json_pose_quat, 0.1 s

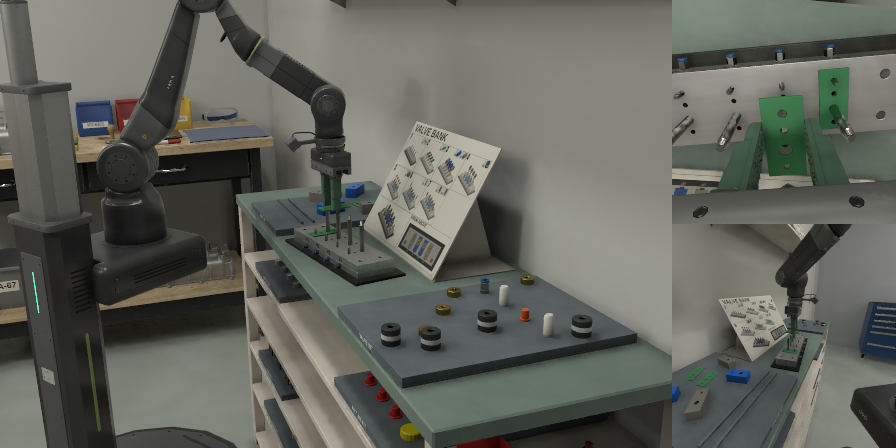R 287 -420 122, 0 0 -100, 43 90 0, 31. Base. Camera -1003 -1437 548, 76 59 -28, 61 -79 -3
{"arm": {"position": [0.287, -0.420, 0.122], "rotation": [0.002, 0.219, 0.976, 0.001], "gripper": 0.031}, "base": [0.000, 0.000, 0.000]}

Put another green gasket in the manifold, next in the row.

{"arm": {"position": [0.287, -0.419, 0.120], "gripper": 0.000}}
